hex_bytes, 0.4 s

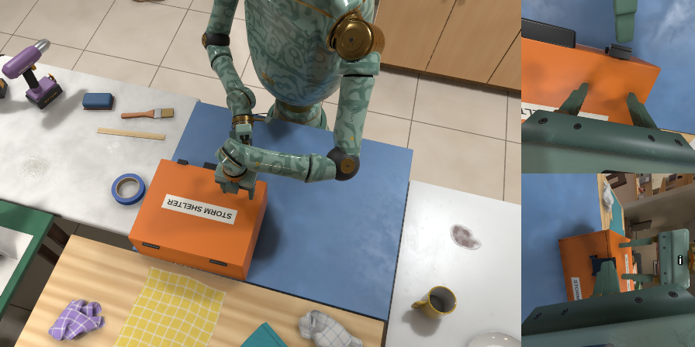R -65 1219 685, 9 34 -94, 3 -94 -34, 0. L -90 1210 594, 0 100 -1, 96 0 -27, 70. Base. Camera 1368, -2 88 48, 100 2 0

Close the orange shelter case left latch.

7D283A889800800800FFF8067F68008008008005E0800800800
